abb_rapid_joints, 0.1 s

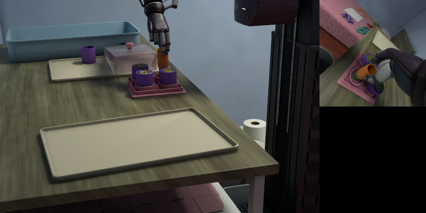R joints 81 47 -89 124 90 -52 -13, 374 -22 117, -1 1 -100, 3 100 1, 29, tips 13 16 105, 20 58 105, 5 58 105, -8 36 47, -18 35 43. Torso joints 631. Base. Camera 749 1438 475, -23 -91 -34, -97 25 -2
MoveAbsJ [80.9,46.9,-89.5,124.2,89.8,-51.9,-13.5], vmax, fine, tool0;
g_MoveTo 29.1;
Set_thumb [12.9,16.2,104.8];
Set_index [19.9,57.8,105.0];
Set_middle [5.1,58.0,105.2];
Set_ring [-8.4,36.0,47.1];
Set_little [-18.4,35.3,42.5];
Set_torso [631.2];
Set_base [0.0,0.0,0.0];

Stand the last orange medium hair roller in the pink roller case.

MoveAbsJ [80.2,46.9,-89.8,124.1,89.1,-51.5,-13.7], vmax, fine, tool0;
g_MoveTo 14.0;
Set_thumb [14.1,25.5,103.2];
Set_index [19.3,53.4,104.0];
Set_middle [5.1,53.9,104.1];
Set_ring [-8.5,35.8,47.2];
Set_little [-17.8,34.6,42.7];
Set_base [-0.1,0.0,0.0];
